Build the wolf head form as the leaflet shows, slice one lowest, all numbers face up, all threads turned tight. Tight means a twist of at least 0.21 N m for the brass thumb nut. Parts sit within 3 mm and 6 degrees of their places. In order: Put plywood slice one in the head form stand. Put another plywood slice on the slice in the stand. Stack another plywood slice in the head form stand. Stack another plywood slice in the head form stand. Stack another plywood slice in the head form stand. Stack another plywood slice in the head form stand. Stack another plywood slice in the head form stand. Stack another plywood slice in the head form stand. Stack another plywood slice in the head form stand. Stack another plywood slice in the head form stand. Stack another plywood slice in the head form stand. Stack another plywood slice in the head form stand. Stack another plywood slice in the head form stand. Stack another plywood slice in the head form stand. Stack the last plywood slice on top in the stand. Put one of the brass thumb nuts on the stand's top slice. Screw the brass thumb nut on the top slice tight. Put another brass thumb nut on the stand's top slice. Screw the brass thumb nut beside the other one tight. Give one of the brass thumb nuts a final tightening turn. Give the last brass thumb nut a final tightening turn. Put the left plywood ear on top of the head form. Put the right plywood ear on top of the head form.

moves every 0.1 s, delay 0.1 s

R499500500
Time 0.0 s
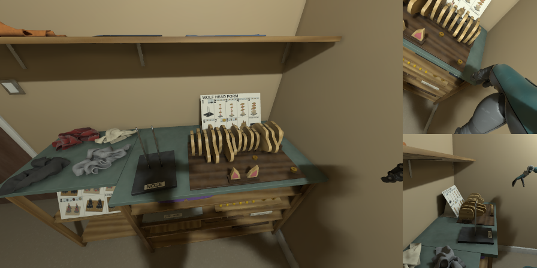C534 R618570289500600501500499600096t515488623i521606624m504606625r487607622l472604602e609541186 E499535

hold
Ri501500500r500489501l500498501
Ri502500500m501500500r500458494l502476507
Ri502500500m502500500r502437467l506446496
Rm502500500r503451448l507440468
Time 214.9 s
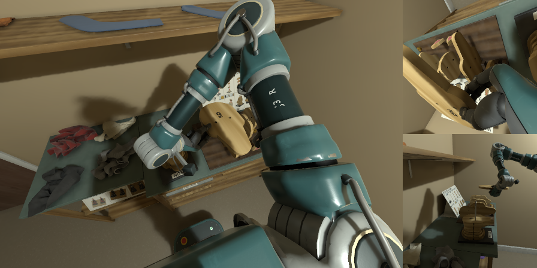C553 R505594327567491574509600504011t515532624i523559625m507557624r490543556l478541551e521524327 E480553

hold
hold
R499499499500500499500t498519493m499492497
B503506500
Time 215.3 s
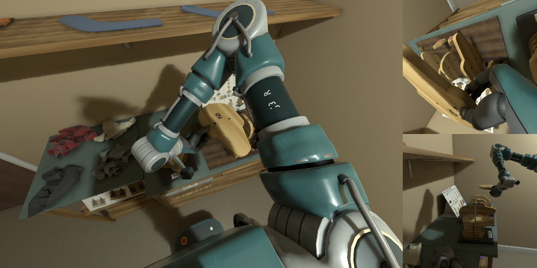C553 R504595327566490574509599504011t515532624i523559625m507557624r490543556l478541551e519524327 E480553

B508517500
B514531500
B518542501
R495499498 B522550501
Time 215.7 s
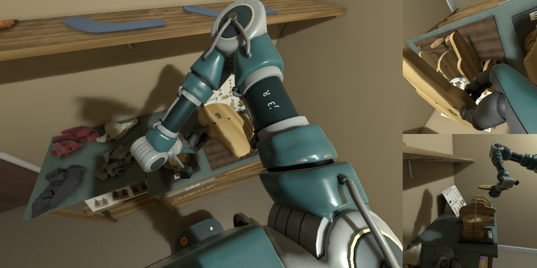C553 R503595327566491574510599504011t515532624i523559625m506558625r490543556l478541551e514524327 E480553

B525555500
B526558500
B526557500
B524554500
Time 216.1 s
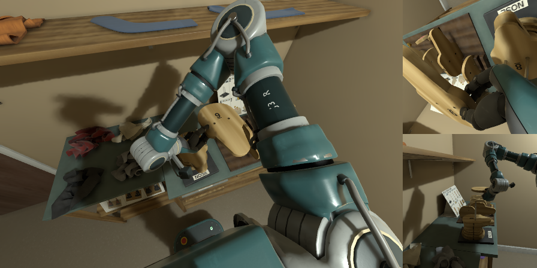C553 R504595327566490574510599504011t515532624i523559625m506558625r490543556l478541551e518524327 E480553

B521548500
B517539500
B513528500
B508516500
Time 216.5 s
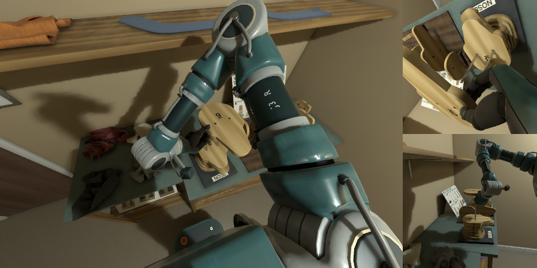C553 R505594327566490574510599504011t515532624i523559625m506558625r490543556l478541551e518524327 E480553

hold
hold
hold
hold
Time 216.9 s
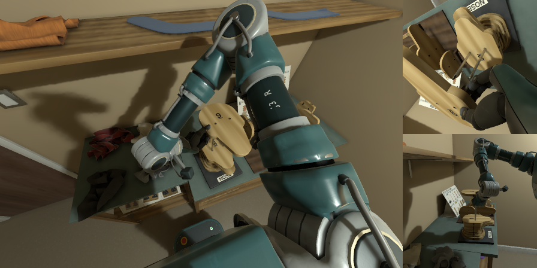C553 R505594326566490574510599504011t515532624i523559625m506558625r490543556l478541551e519524327 E480553

hold
hold
hold
hold
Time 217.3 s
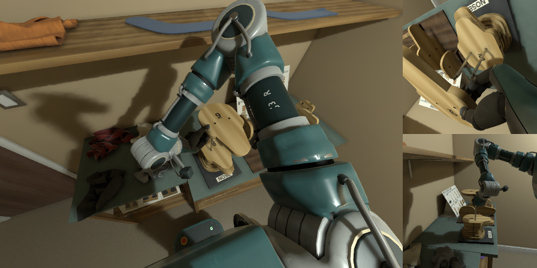C553 R504594327566490574510599504011t515532624i523559625m506558625r490543556l478541551e519524327 E480553

hold
hold
R499510498499500500500
R498520498498500500500
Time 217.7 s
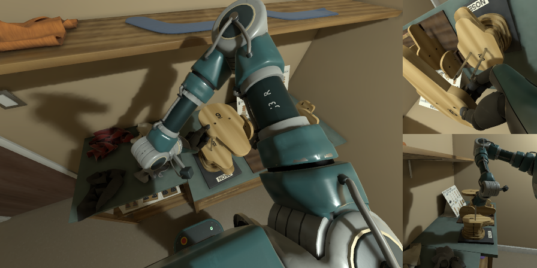C553 R504594327566490574510599504011t515532624i523559625m506558625r490543556l478541551e519524327 E480553

R498524499498500501500
R498521499499499501500
R499517498499499500500
R499513498
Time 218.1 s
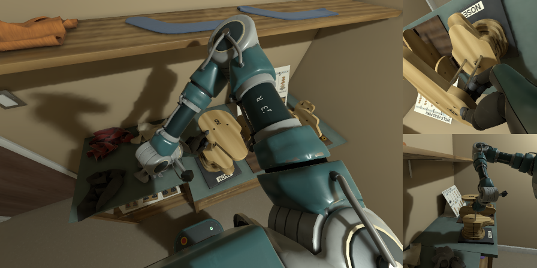C553 R504604327566493574509600502011t514532624i523559625m506558625r490543556l478541551e517531328 E480553

R499507498
hold
R500499499
hold
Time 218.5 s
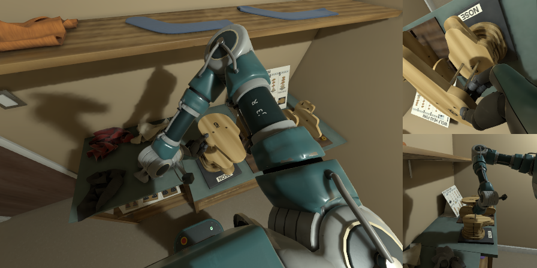C553 R504608326566494575509600501011t514532624i523559625m506558625r490543556l478541551e516534329 E480553

Rt498519493i499490496
hold
R499500498
R499502499501501499500
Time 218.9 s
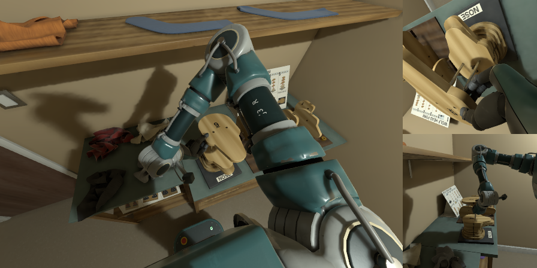C553 R504608327566494575508600501011t514532624i524558625m506558625r490543556l478541551e516533329 E480553

R499505499
R499507499
R499505498
hold
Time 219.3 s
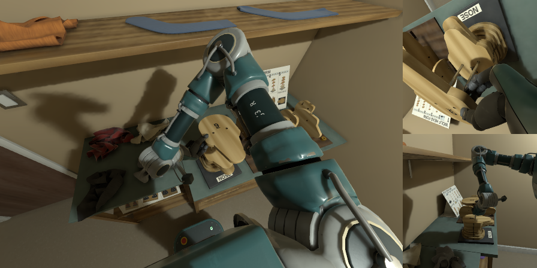C553 R504610327567493574509600501011t513532624i524558625m506558625r490543556l478541551e515535329 E480553

R500500498
hold
Rt501519494i498491497m500491496
hold
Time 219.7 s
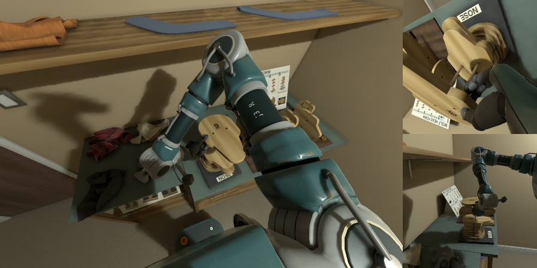C553 R504610327567493574509600501011t513532624i524558625m506558625r490543556l478541551e515536329 E480553

hold
R499496499
R499493499
R499491498501500501500
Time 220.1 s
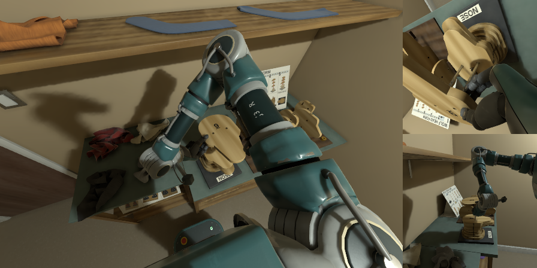C553 R504610327567493574509600501011t513532624i524558625m507558625r490543556l478541551e515535329 E480553

R500492498
R500494499
R499497499500500499500t501520493
R499499499
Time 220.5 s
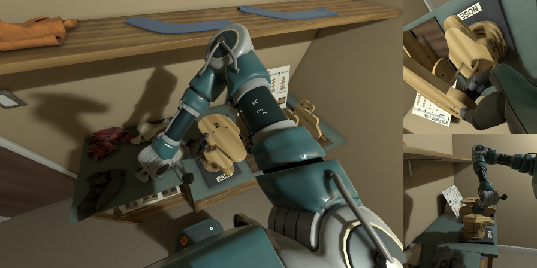C553 R504607327567493574508600502011t514532624i524558625m507558625r490543556l478541551e516533329 E480553

hold
hold
hold
R499500498503500500500
R499501497505500499500
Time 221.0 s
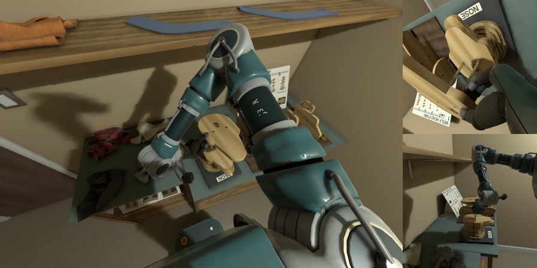C553 R504607327567493574508600502011t514532624i524558625m507558625r490543556l478541551e516533329 E480553

R499501497505500499500
R499501498505500499500t502520493
hold
hold
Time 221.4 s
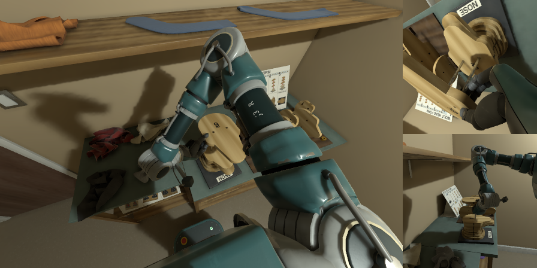C553 R504607326567488574509599508011t514532624i524558625m507558625r490543556l478541551e513535328 E480553

hold
R499500498
R499501498499499498500
R499503498
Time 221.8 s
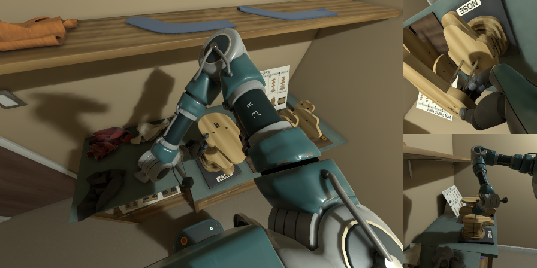C553 R504608326567487574509599509011t515532625i524558625m507557625r490543556l478541551e513535328 E480553

R500504498
R500505499
R500506499
hold
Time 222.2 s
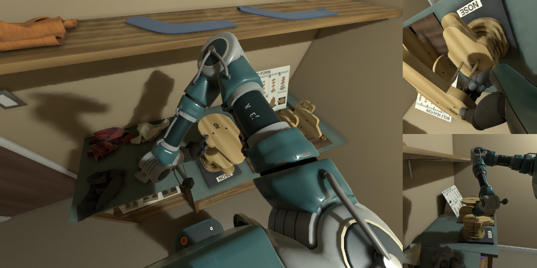C553 R504609326566487574510599508011t515532624i524558625m507557625r490543556l478541551e512537328 E480553

hold
hold
R498499498
R498502498499501501500
R498519498495501506500
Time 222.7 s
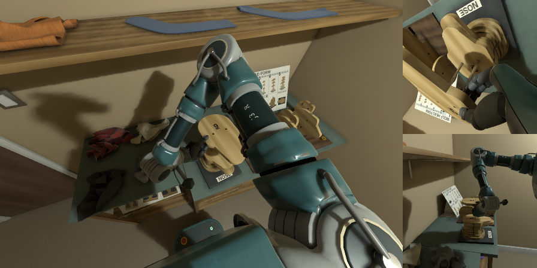C553 R504611326566488574510599508011t515532624i524558625m507557625r490543556l478541551e512537328 E480553

R498537498491500511500
R498547497490500514500e522529509
R498546497489500516500e530530509
R499532497489500516500e534519507
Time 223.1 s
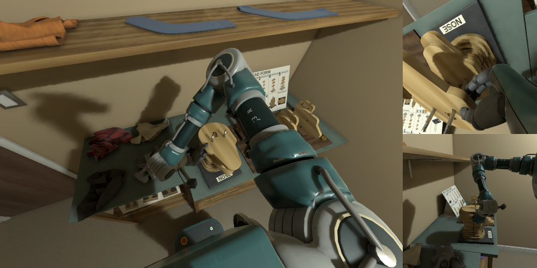C553 R504624326567504574496600498011t515532624i524558625m507558625r490543556l478541551e517545331 E480553

R499517498490499515500t501515496i498493498m499493497e534504505
R498507497492499511500t501505499i499497499m500497499
R497502497494500507500t501499500i500500499m500499499
R497500497495500505500t501498500i500501500m500500499
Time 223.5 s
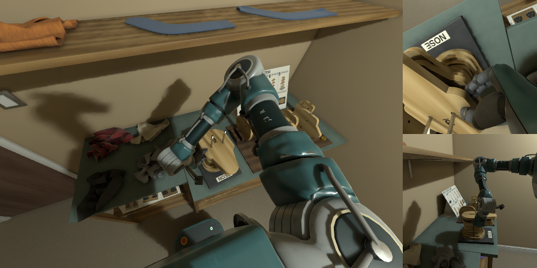C553 R503635326563529572475595483013t514532624i524559626m507560626r490543556l478541551e529550333 E480553

R497499497495500504500t500501500i500499500m500499499
R498498497496500504500t500501500i500499500m500500499
R498499498496500504500t500497500i500503500m500503500
R498500498495500504500t500497499i500504499
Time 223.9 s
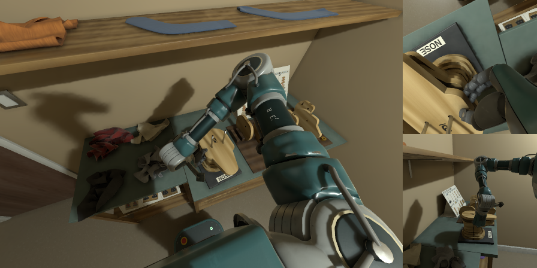C553 R502635325561538569469592476016t514530625i524560626m507560625r490543556l478541551e534548333 E480553

R498500497495500504500t500497499m500503500
R498500497496500504500t500500499m500501500
R498501497496500504500t500501500i500499500
R498503498495500504500i500500501m500501500r500499501l500499501
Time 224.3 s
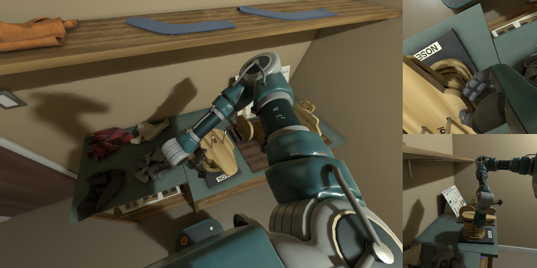C553 R501636324558547567464588470022t514527624i524564625m507563626r490543556l478541551e539548333 E480553

R498504498495500504500t500501501r500497503l501498503
R498504498495500504500r500498506l501498505
R498503497496500504500t501502501i499498500m499499500r500499509l501499507
R498502497496500504500t501503499i499497499m499497499r500500506
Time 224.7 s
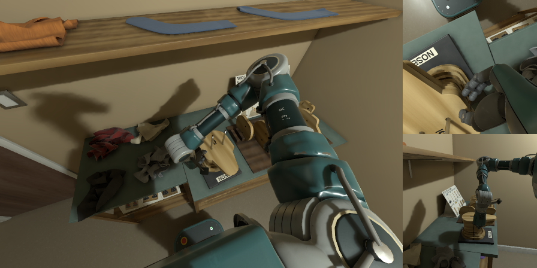C553 R500638324555555563458583464021t514528625i524564626m507564626r490540561l479539555e544548333 E480553

R498501498495500504500t500502500i500499500m499499500r500501503l500500503
R499500499495500504500t500501500r500500501
R500498499496500504500
hold
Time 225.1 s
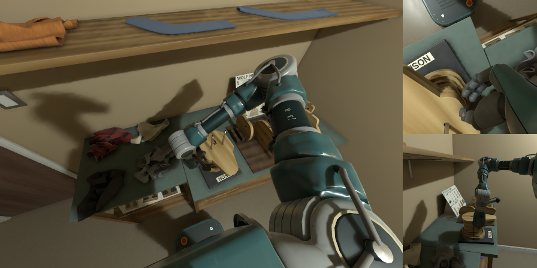C553 R500639323552562559454578458017t515531625i524563626m506563625r490540566l479539559e548549332 E480553

hold
hold
hold
hold
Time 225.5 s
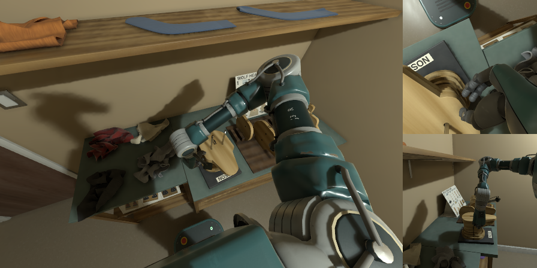C553 R500638323551564558453577457017t515531625i524563626m506563625r490540566l479539559e550548332 E480553

R500500499
R500501499
hold
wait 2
R494490496t500495500i500504500m500504500
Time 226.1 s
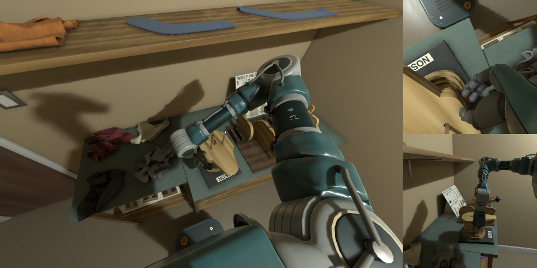C553 R500639324551564558453577457017t515531625i524563626m506563625r490540566l479539559e550549332 E480553

R490480494499501501500
R491469495499501504500
R495461497499502507500t500499500e519476494
R499453498498503509500e529472490
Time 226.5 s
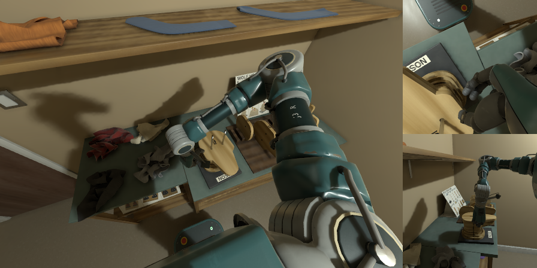C553 R497631322549565557450575457025t515526625i524567626m506567625r490540566l479539559e551545332 E480553

R501448500497503511500e540476486
R506448502497503513500e549481480
R513452505497503514500e556487474
R526462510497503514500
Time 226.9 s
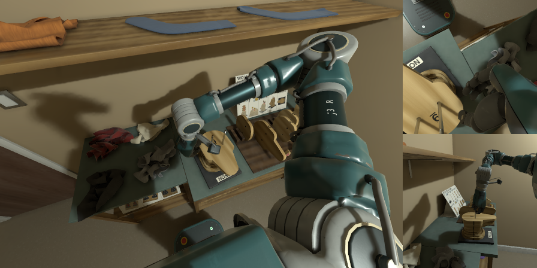C553 R497610322540575553437564457026t515526625i524567626m506567625r490540566l479539559e567534326 E480553

R538474516497504513500
R546486519497504512500
R548492519497503511500
R548494519498503511500
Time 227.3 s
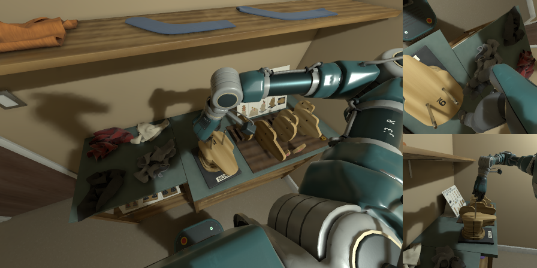C553 R512599329526584548423548458026t515526625i524567626m506567625r490540566l479539559e595538308 E480553

R547495520498503510500
R545496525498502510500
R540498530497502511500
R531501539498503511500
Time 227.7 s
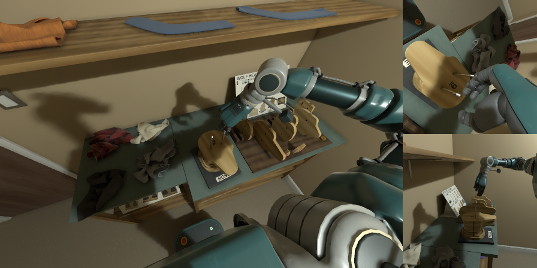C553 R531597338513589544415533459026t515526625i524567626m506567625r490540566l479539559e611549287 E480553

R521504546498503510500
R511507549498502508500
R504509550499502507500
R500514547499502507500e483492527
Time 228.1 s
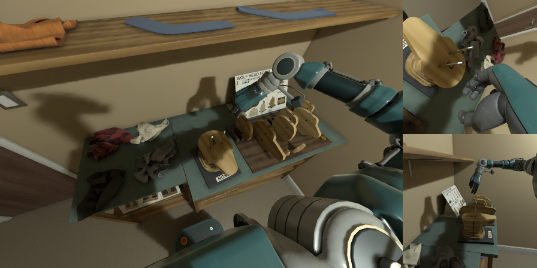C553 R541598357501592540409517462026t515526625i524567626m506567625r490540566l479539559e611549287 E480553

R499521542499502507500t500499500i500501500m500501500e482494528
R498532533500502507500e484500523
R496543523500501506500m500501500
R495546516500501505500
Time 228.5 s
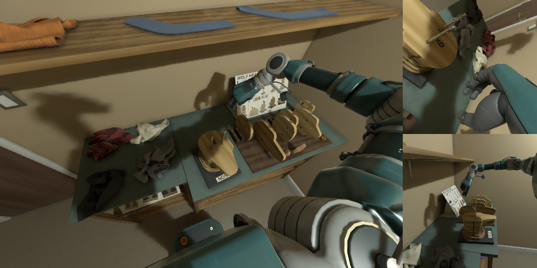C553 R541606374493592538407508464027t515526625i524567626m506567625r490540566l479539559e604547299 E480553

R494543512500501504500
R495536509500501503500
R496527506500501502500
R497514502
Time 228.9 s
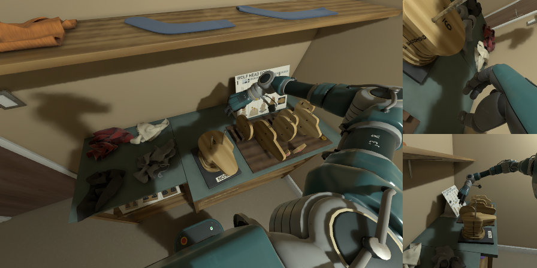C553 R540624382487592537406501465028t515525625i524568626m506568626r490540566l479539559e598553306 E480553

hold
hold
hold
hold
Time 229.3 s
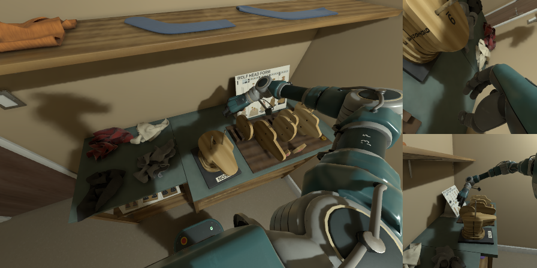C553 R539630383486592538406500466028t515525625i524568626m506568626r490540566l479539559e597554307 E480553

hold
R499498499
hold
hold
hold
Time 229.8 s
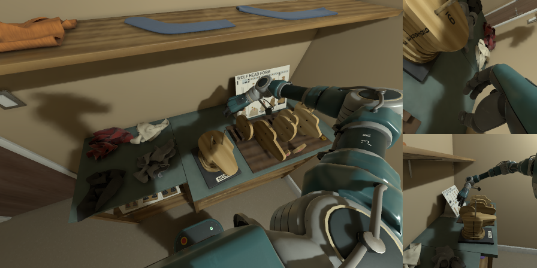C553 R539630383486592538406500466028t515525625i524568626m506568626r490540566l479539559e597554307 E480553

B498498500
B493492500
B485483500
B476474500
B469467500
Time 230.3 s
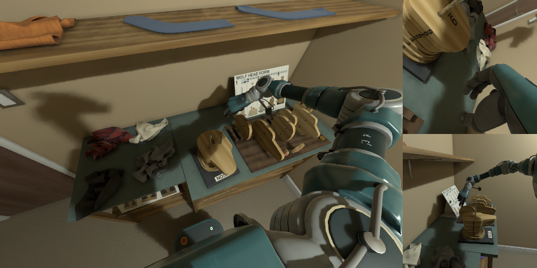C553 R540630383487592538406500466028t515525625i524568626m506568626r490540566l479539559e599554306 E480553

B465461500
B463458500
B461457500
B462458501
